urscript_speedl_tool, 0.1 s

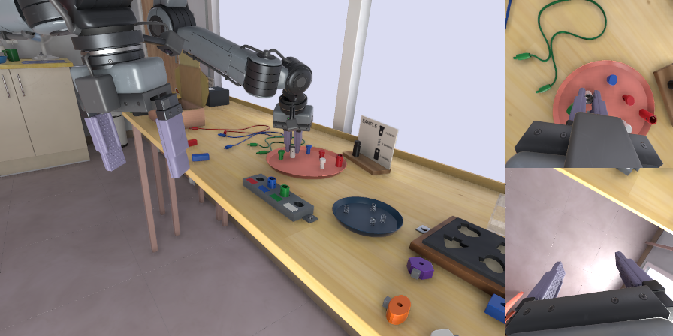R -136 148 350, 11 99 5, 93 -8 -36, 94. L 117 277 772, 11 94 32, 95 0 -32, 15. Base. Camera 312, 1 41 91, 100 -1 0

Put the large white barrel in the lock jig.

speedl(in_tool([0.000, 0.000, 0.000, 0.00, 0.00, 0.00]), a=5) # right
rq_move(0) # right
speedl(in_tool([0.006, 0.001, -0.070, -0.03, 0.00, 0.08]), a=5) # left
rq_move(229) # left
set_base([0.000, 0.000, 0.00])
